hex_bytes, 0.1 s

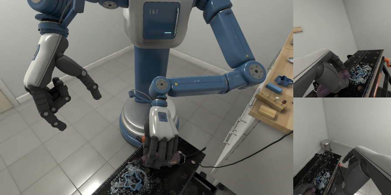R -176 332 293, 44 88 -15, -60 17 -78, 67, tips 21 6 177, 21 127 178, 9 62 105, -14 57 94, -31 55 84. L 25 584 277, -21 86 -46, -24 41 88, 37, tips 22 -38 177, 30 -95 178, 5 -97 178, -18 -96 172, -39 -94 155. Camera 1433, 2 70 72, 100 -3 0

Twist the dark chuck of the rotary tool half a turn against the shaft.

8017FF80180080080082080080080080080080080080080080080080080080080080680984F80A76C81DD69800800800800800800800800800800800800800800800
